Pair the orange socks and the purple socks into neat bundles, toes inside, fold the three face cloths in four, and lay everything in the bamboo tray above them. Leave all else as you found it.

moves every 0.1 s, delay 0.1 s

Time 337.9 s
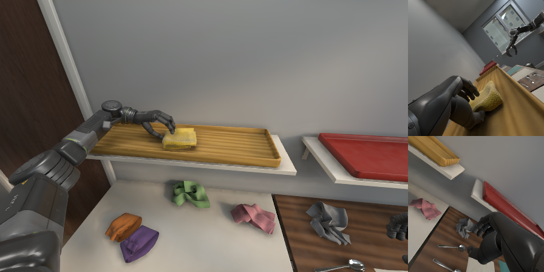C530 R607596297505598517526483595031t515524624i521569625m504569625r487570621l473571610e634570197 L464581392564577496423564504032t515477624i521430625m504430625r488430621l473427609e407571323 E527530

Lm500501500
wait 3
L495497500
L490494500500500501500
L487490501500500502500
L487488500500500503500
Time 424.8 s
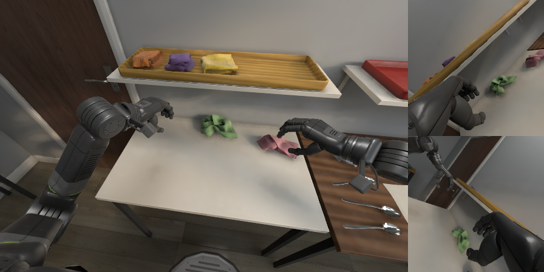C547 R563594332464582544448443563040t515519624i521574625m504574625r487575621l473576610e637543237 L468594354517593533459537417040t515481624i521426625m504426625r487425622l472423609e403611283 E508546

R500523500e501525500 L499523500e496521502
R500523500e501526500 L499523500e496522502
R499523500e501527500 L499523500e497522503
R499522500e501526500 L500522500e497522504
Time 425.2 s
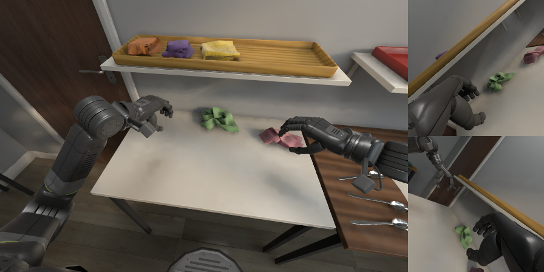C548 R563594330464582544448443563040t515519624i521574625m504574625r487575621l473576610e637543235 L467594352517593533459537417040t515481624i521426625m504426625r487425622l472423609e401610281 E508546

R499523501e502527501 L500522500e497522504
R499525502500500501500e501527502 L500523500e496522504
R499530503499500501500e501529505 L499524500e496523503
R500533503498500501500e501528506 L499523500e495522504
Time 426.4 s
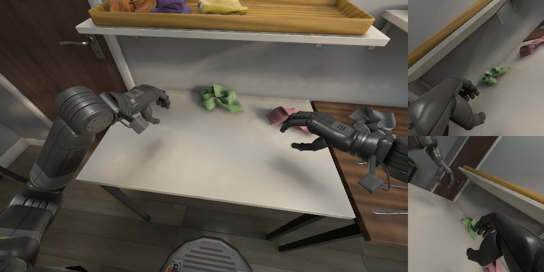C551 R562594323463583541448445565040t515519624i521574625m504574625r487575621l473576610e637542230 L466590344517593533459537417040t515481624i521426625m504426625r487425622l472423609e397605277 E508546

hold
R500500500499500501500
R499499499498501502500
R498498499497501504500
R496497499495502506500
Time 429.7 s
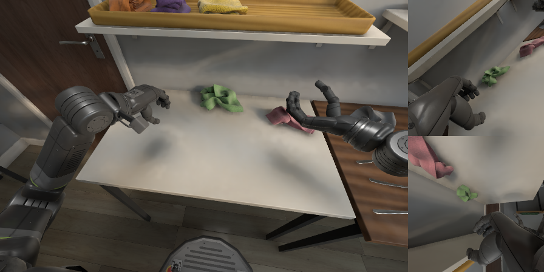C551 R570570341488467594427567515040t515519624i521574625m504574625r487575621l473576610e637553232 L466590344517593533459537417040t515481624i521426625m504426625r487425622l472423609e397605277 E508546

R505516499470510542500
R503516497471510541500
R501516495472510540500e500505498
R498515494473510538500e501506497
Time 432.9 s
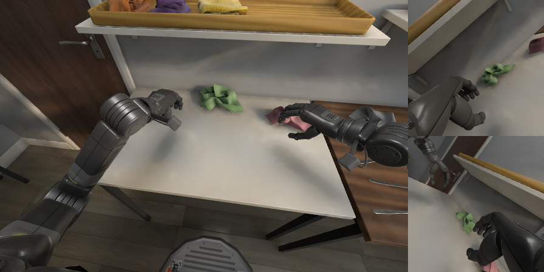C551 R565599337470586542451449570040t515519624i521574625m504574625r487575621l473576610e636560237 L478600354511593534472536411040t515481624i521426625m504426625r487425622l472423609e411612283 E508546

R506513518497502497500 L523517522499489501500
R505512517496502497500 L523517524499489501500
R504510517497502497500 L523515525499488500500
R503509517497502498500 L522514525499488500500
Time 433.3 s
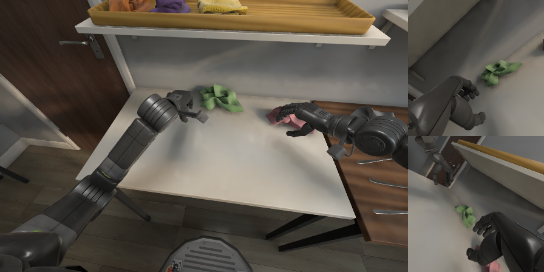C551 R567605344475589538451454574040t515519624i521574625m504574625r487575621l473576610e634562244 L486607363505594534486534407040t515481624i521426625m504426625r487425622l472423609e425614288 E508546

R502508517497502498500 L523513526499488500500
R500507516497502498500 L522513527499488500500e534494515
R498506516497502497500 L522512527499488500500e528487519
R497505515497502497500 L520511528499488500500e526483520
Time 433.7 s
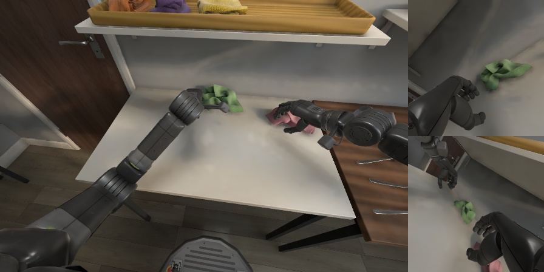C551 R568608350478591534451459577040t515519624i521574625m504574625r487575621l473576610e631563250 L495613374499595532501532405040t515481624i521426625m504426625r487425622l472423609e439611294 E508546

R495504515497502498500 L518509527499488499500e530483517
R494504514498502498500 L518508526499488499500e534485514
R494503512498502498500 L517507525499488499500
R494501511498502499500 L516506523498489500500
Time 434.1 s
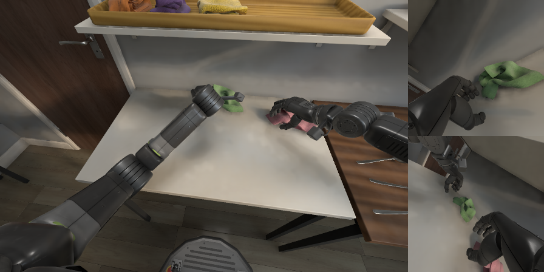C551 R566611356481593531452463580040t515519624i521574625m504574625r487575621l473576610e629564256 L503616384495595529517530406040t515481624i521426625m504426625r487425622l472423609e451605300 E508546

R494499510498502499500 L513504520498491500500
R494499508 L511503518499492500500e523479510
R495499504 L506501511e512485508
hold
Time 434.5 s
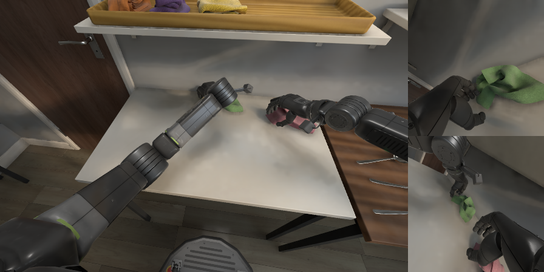C551 R565611359483594530453465581040t515519624i521574625m504574625r487575621l473576610e626565260 L507618391492596526527528408040t515481624i521426625m504426625r487425622l472423609e460598303 E508546

hold
hold
hold
hold
B501500500
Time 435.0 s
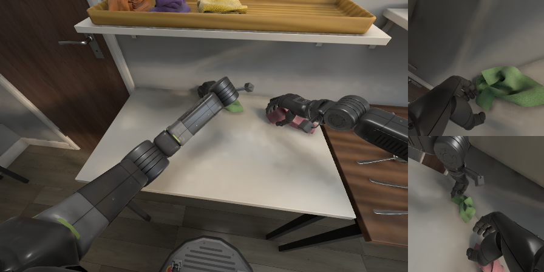C551 R565611359483594530453465581040t515519624i521574625m504574625r487575621l473576610e626565260 L507618392492596527527528408040t515481624i521426625m504426625r487425622l472423609e460598304 E508546

B508500500
B519500500
L499501502 B525500500
B521500500
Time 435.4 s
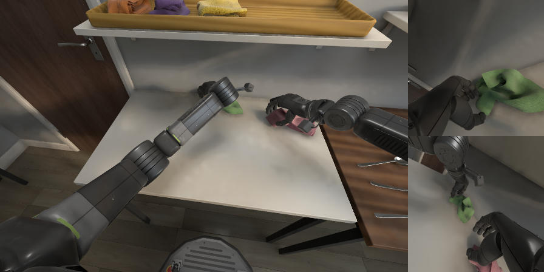C551 R565611360483594530454465581040t515519624i521574625m504574625r487575621l473576610e627565261 L507618392492596527527528408040t515481624i521426625m504426625r487425622l472423609e460598304 E508546

hold
hold
hold
hold
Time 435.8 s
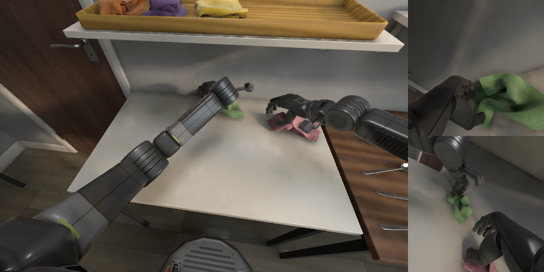C551 R565610358483594530453465581040t515519624i521574625m504574625r487575621l473576610e627564260 L507617391492596527527528408040t515481624i521426625m504426625r487425622l472423609e460598304 E508546

hold
hold
hold
hold
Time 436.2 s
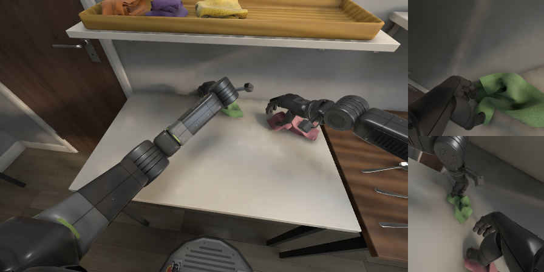C551 R564611359483594530453465581040t515519624i521574625m504574625r487575621l473576610e626565260 L507618392492596527527528408040t515481624i521426625m504426625r487425622l472423609e460597303 E508546

hold
hold
hold
L496499500499496499500t500496500i500504500m500504500r500504500l500504500e500494504
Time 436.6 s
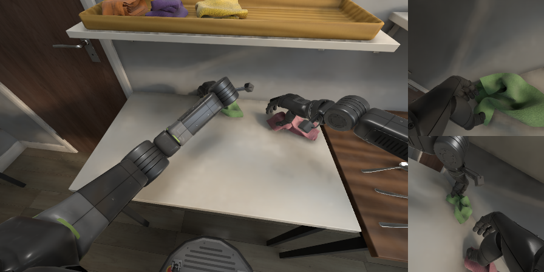C551 R565611359483594530453465581040t515519624i521574625m504574625r487575621l473576610e627565260 L507618392492596527527528408040t515481624i521426625m504426625r487425622l472423609e460598304 E508546

L492498500498492499500t500495500i500502500m500501500e500490507
L488498500496489498500t501486498i500507499m500503499e502488507
L488499501496488498500t500499500i500501500m500501500e504486507
L489500501495488498500t501492498i500506499m500504499e504484508
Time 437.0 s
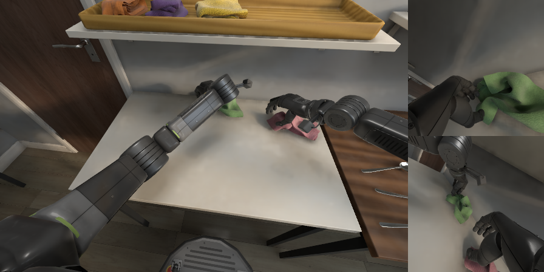C551 R565611359483594530453465581040t515519624i521574625m504574625r487575621l473576610e627565260 L504618392491597522539523411026t515471623i521431625m504429625r488429622l472427609e460594306 E508546

L490500501495488498500t500505501i500499501m500501501e504482509
L492501501495489497500t500504501e504482509
L495501501495491497500e505482508
L497506501495493497500i500499500e506484506
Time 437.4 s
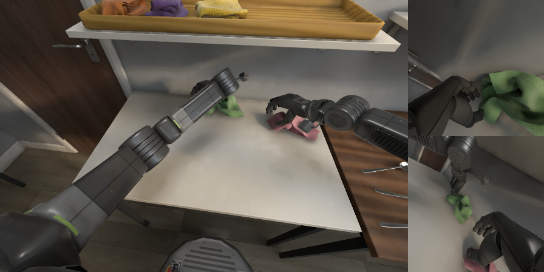C551 R565611359483594530453465581040t515519624i521574625m504574625r487575621l473576610e627565260 L501619392491599514553516417030t515476624i521431626m504430626r488429622l472427609e461587309 E508546

L498511501496494497500e507487504
L499515502496495497500e507489503
L499515502497496498500e506491502
L499510501e504494501
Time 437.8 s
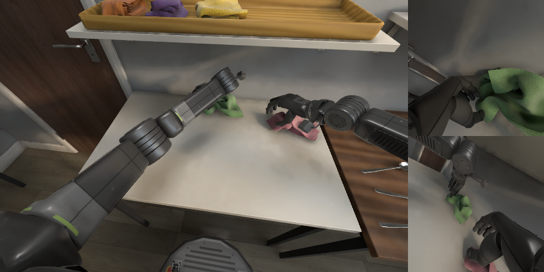C551 R564611359483594530453465581040t515519624i521574625m504574625r487575621l473576610e627565260 L501625393494600507559510420031t515476624i521430626m504430626r488429622l472427609e464582311 E508546

hold
L499499499500500499500
hold
hold
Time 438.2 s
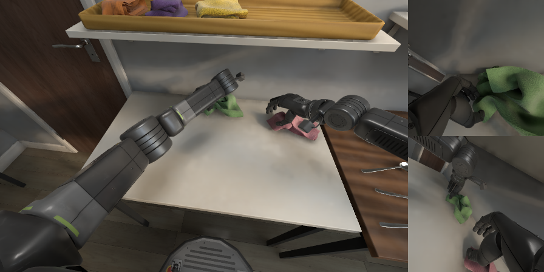C551 R565611359483594530453465581040t515519624i521574625m504574625r487575621l473576610e627565260 L501626393495600507560509420031t515476624i521430626m504430626r488429622l472427609e464582311 E508546

L498502499
L498508498499500499500
L498512498
L499512499499500499500
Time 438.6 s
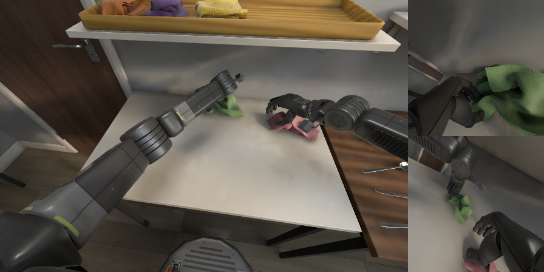C551 R565611359483594530453465581040t515519624i521574625m504574625r487575621l473576610e627565260 L501629393496600506560508420031t515476624i521430626m504430626r488429622l472427609e464583310 E508546

L499509499
L499508499
L498507499
L498505499
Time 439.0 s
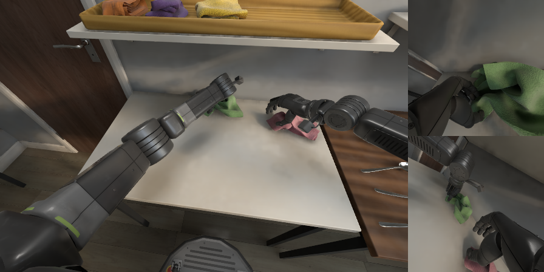C551 R565611359483594530453465581040t515519624i521574625m504574625r487575621l473576610e626565261 L501630394496600506560507420030t514475624i521430626m504430626r488429622l472427609e465583311 E508546

hold
L498504499
hold
L498503498t502501501
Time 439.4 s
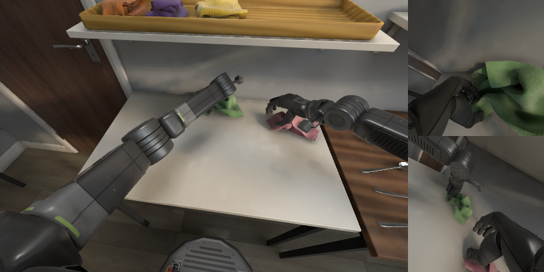C551 R564611359483594530453465581040t515519624i521574625m504574625r487575621l473576610e626565261 L501630393496600506560507420031t514476624i521430626m504430626r488429622l472427609e465583311 E508546

Lt502502501
hold
hold
Li500500499
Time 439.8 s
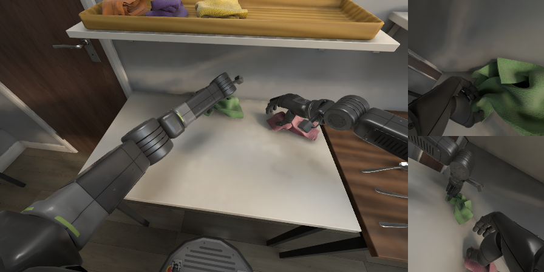C551 R565611359483594530453465581040t515519624i521574625m504574625r487575621l473576610e626565261 L501630393496600506560507420031t515476624i521430625m504430626r488429622l472427609e464583311 E508546

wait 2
L499503499t501496500i500503501m500506500r500505500l500505500
Lt500495500
Lm500506500r500505500l500505500
L498502499t500495500i500506500m500506500r500505500l500505500
Lt501496500i500506500m500506500r500505500l500505500
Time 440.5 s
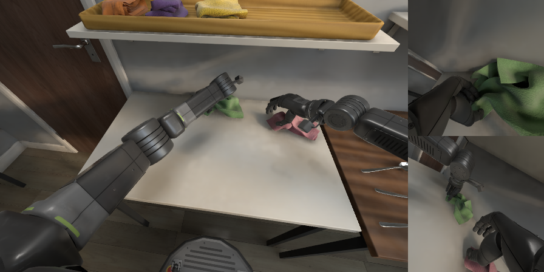C551 R565611359483594530453465581040t515519624i521574625m504574625r487575621l473576610e626565261 L501630393496600506560507420022t514472624i521433626m504436626r488435622l472433609e465583311 E508546

Lt501496500i500506500m500507499r500505500l500505500
Lt500496500i500506500m500507499r500505500l500505500
Lt500495500i500507499m500506499r500505500l500505500
Lt500495500i500507500m500506500r500505500l501505500
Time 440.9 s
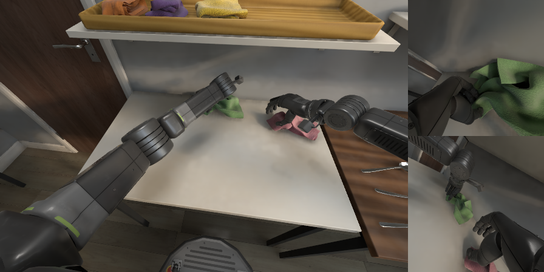C551 R565611359483594530453465581040t515519624i521574625m504574625r487575621l473576610e626565260 L501630393496600506560507420012t515468625i521440626m504443626r487441622l472439609e464583310 E508546

Lt500494500i500507500m500506500r500505500l501505500
Lt500498499i500507499m500507499r500505500l500505500
Li500509498m500508499r500505500l500505500
Li500509498m500503499r500506500l500505500
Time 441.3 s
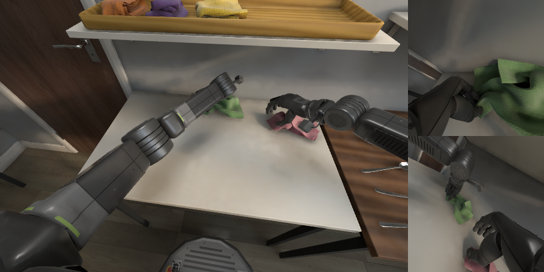C551 R565611359483594530453465581040t515519624i521574625m504574625r487575621l473576610e626565260 L501630393496600506560507420007t515468625i521445626m504447627r487447622l472446609e465583311 E508546

Lr500505500l500505500
Lt501489497i499504498m501504497
Lt502478493i498509496m501508496
Lt503468488i498514493m501511495
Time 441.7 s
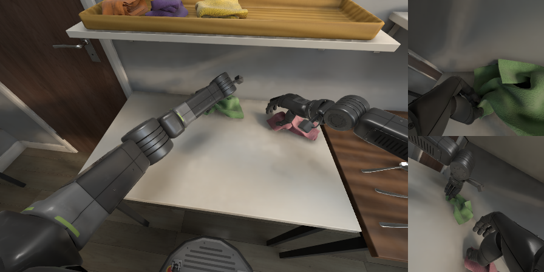C551 R565611359483594530453465581040t515519624i521574625m504574625r487575621l473576610e627565260 L501630393496600506560507420005t515469625i522449626m504449626r487453622l472451609e465583310 E508546

Lt504467487i498516493
hold
Lt504468486m501512494
Li496516493
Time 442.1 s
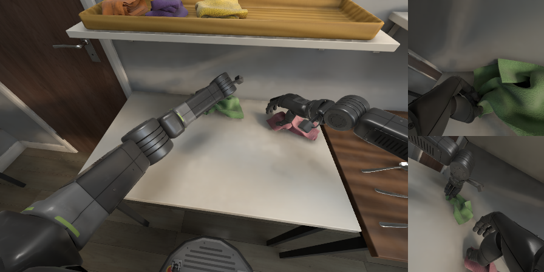C551 R565611359483594530453465581040t515519624i521574625m504574625r487575621l473576610e626565260 L501630393496600506560507420002t515466625i523450626m505448627r487453622l472451609e464583311 E508546

hold
Lm500513494
hold
hold
Lt503468486
L499502498
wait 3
L498500497501503501500
L497497495503506502500
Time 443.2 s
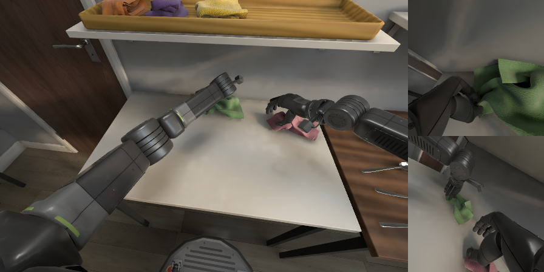C551 R565611359483594530453465581040t515519624i521574625m504574625r487575621l473576610e626565260 L501630393496600506560507420002t515466625i522450626m507448627r487453622l472451609e464584310 E508546

L495494494504508503500
L494493493504508503500
L494492492504509503500i497516492
L495493492504511503500
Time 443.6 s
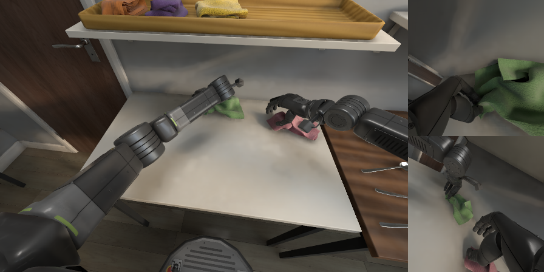C551 R565611359483594530453465581040t515519624i521574625m504574625r487575621l473576610e627564260 L499628391493599512551513415002t516466625i522450626m507448627r487453622l472451609e455588310 E508546

L494494492504512502500
L494495493504513501500i495515493
L493496493503513501500t502468486
L493496493503513501500
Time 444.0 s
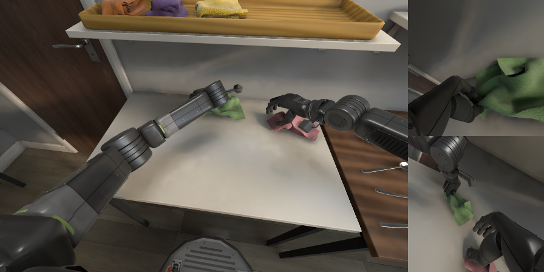C551 R565611359483594530453465581040t515519624i521574625m504574625r487575621l473576610e627564260 L498626389493598518536520409002t517466625i524450625m507448628r487453622l472451609e445592309 E508546

L493497492503514500500
L492497492503514500500
L492497493503514500500
L492497494503514500500e473500495
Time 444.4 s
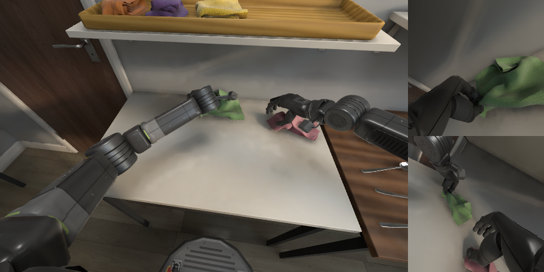C551 R565611359483594530453465581040t515519624i521574625m504574625r487575621l473576610e627565260 L495625386496597523518524405002t517465625i524450626m507448628r487453622l472451609e434594306 E508546

L493497494503514500500e474498495
L493498494503514500500e475498495
L493499494502514500500
L493499495502513500500
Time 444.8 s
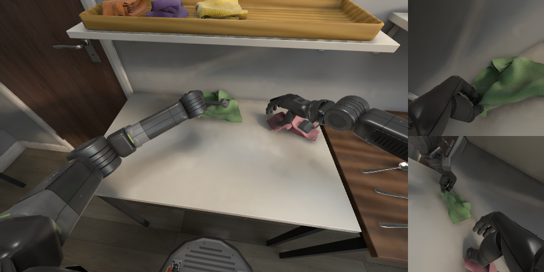C551 R565611359483594530453465581040t515519624i521574625m504574625r487575621l473576610e627565260 L493624384500596528500528404001t518465625i524450626m507448627r487453622l472451609e424594304 E508546

L493498495502512500500
L494498495502511500500
L494498496501510500500
L495499497501509500500
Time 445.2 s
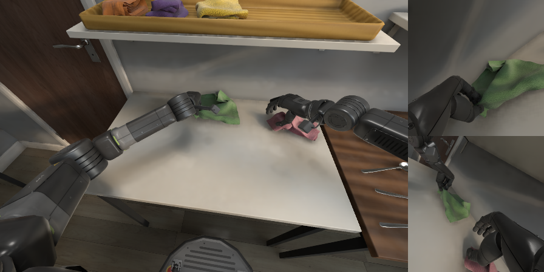C551 R565611359483594530453465581040t515519624i521574625m504574625r487575621l473576610e627565260 L491624383504595530484530406001t518465625i524450626m507448627r487453622l472451609e417593302 E508546

L496499498
L498499498500503499500
hold
hold
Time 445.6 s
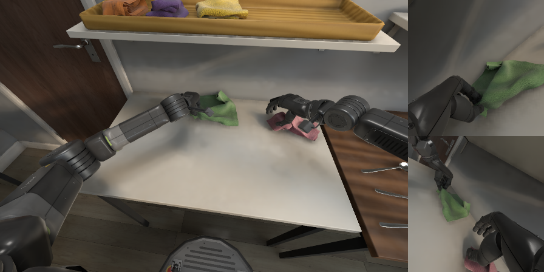C551 R565611359483594530453465581040t515519624i521574625m504574625r487575621l473576610e627565260 L490624382507595530478531407001t518465625i524450626m507448627r487453622l472451609e415593301 E508546

hold
hold
hold
hold
hold
hold
L500499499
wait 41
R494499502499501500500 L499499500500502500500
R488500505499502499500 L499499500500504500500
R482501509498503498500 L499498500500506500500
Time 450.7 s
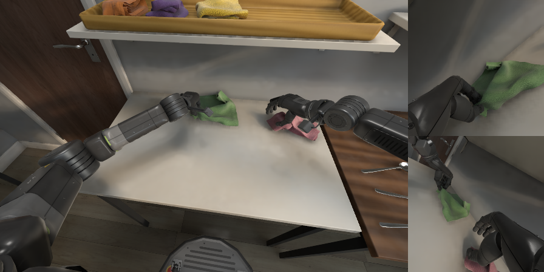C551 R564611360483594529454466582040t515519624i521574625m504574625r487575621l473576610e626565262 L490624382508595529476530408001t518465625i524450626m507448627r487453622l472451609e414593301 E508546

R481502510498503498500 L499498500501507500500
R478503511497504498500 L499498500500508500500
R478504511497504498500 L499498499500509500500
R476505512496504498500 L499498499500509500500
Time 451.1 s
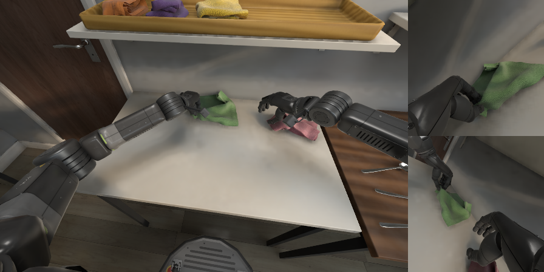C551 R556613364487595527457470585040t515519624i521574625m504574625r487575621l473576610e620567270 L490624383510595529467530410001t518465625i524449626m507449627r487453622l472451609e412591301 E508546

R476505512496504498500 L499498500500508500500
R475506513496505498500 L500498500500507500500
R476507513496505498500 L500497500501507499500
R477508512495505498500 L499498499500506499500
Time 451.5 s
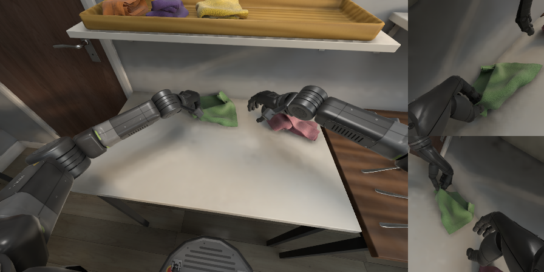C551 R547615369490597522462476589040t515519624i521574625m504574625r487575621l473576610e612569279 L490623383513595528458531414001t518465625i524449626m507449627r487453622l472451609e410589301 E508546

R478509512495505497500e474500523 L499499499500506500500
R479509512495505497500 L500499499500505500500
R480510512495505498500 L500499499500504500500
R481510510495504498500 L500498499500504500500
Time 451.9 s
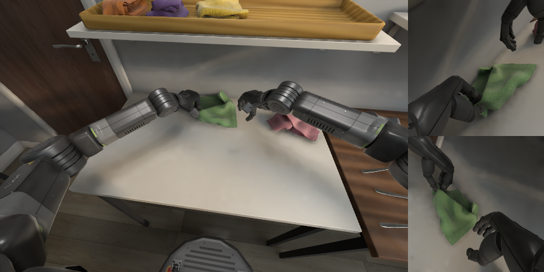C551 R539619374495599515467484593040t515519624i521574625m504574625r487575621l473576610e602570287 L490623383516595527452531418001t519465625i524449626m507449627r487453622l472451609e409587301 E508546

R483510509495504498500 L500498499500503500500
R486509508495504498500 L500499499500503500500
R488508507496503499500 L500499499
R493504503498502499500
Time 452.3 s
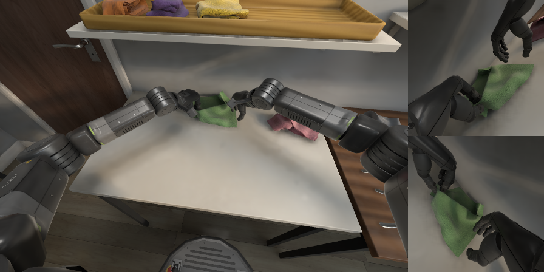C551 R533624377498600508472492596040t515519624i521574625m504574625r487575621l473576610e593571292 L490623383517595526449531420001t519465625i524449626m507449627r487453622l472451609e408587301 E508546

R497501500
hold
hold
hold
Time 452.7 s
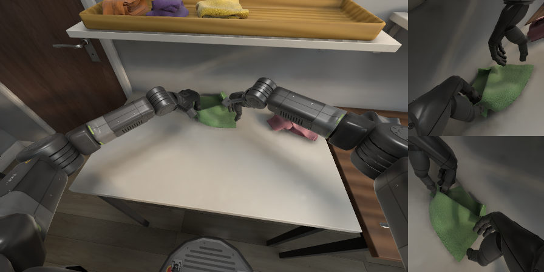C551 R531625378499600507473493596040t515519624i521574625m504574625r487575621l473576610e591571293 L490623383517595526448531420001t519465625i524449626m507449627r487453622l472451609e408586301 E508546

hold
R501499499 L501499498
hold
hold
R501498499
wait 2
R497503497
R492510495499499500500
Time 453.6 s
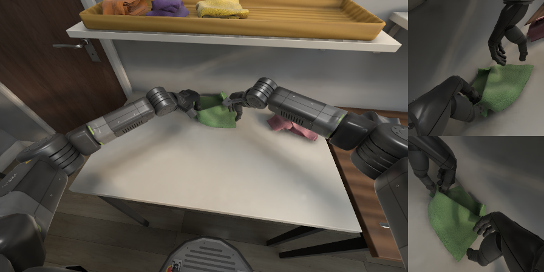C551 R532625378499600507473493596040t515519624i521574625m504574625r487575621l473576610e592571292 L490623382517595526448531420001t519465625i524449626m507449627r487453622l472451609e408587301 E508546

R489515493498498500500
R491514494
R495512496
R498510498
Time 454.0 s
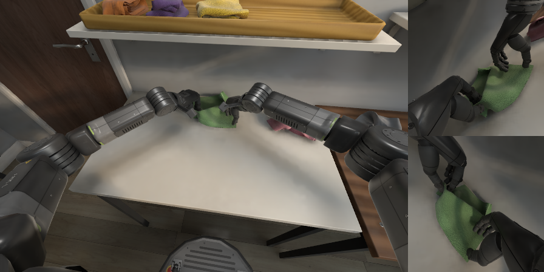C551 R528630376499600505471495596040t515519624i521574625m504574625r487575621l473576610e589574293 L491623382517595526448531420001t519465625i524449626m507449627r487453622l472451609e408587301 E508546

R500509498
hold
R501508499t502500501
R501506499
